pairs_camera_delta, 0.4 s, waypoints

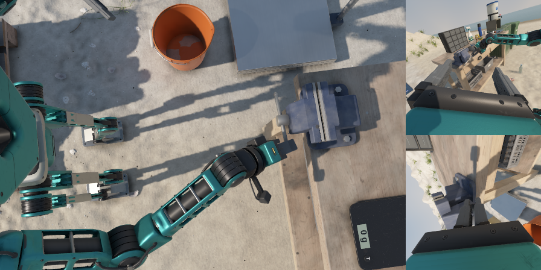R 214 30 892, 76 -22 61, -52 35 77, 12. L -175 -301 766, 74 67 -1, -64 70 33, 94. Camera 1831, 0 -12 -99

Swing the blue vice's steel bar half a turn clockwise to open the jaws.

R: position x=+0 y=+3 z=+19 rotation rx=+8.7 ry=-2.9 rz=+7.1 grip=-12 | L: position x=+0 y=+0 z=+0
